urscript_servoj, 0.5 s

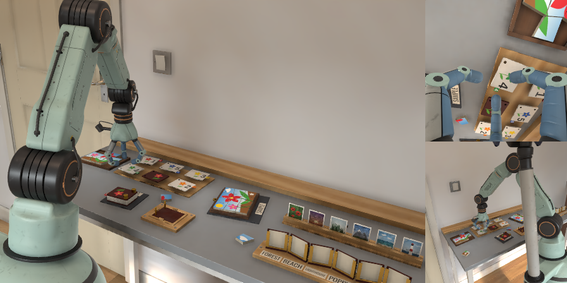R joints -20 18 110 -5 41 39, 404 158 851, 0 1 -100, 96 -28 0, 47, tips 0 -32 133, 27 16 133, -27 16 133. Torso joints 182. Base. Camera -587 -695 1427, 83 43 -36, 47 -88 3
servoj([-0.3524, 0.3219, 1.9249, -0.0808, 0.7149, 0.6882])
rq_move(171)
set_thumb([0.000, -0.032, 0.133])
set_index([0.027, 0.016, 0.133])
set_middle([-0.027, 0.016, 0.133])
set_torso([0.182])
set_base([0.000, 0.000, 0.0000])

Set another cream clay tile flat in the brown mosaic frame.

servoj([-0.0587, 0.2004, 2.1240, -0.0115, 0.6309, 0.1395])
rq_move(170)
set_index([0.027, 0.017, 0.133])
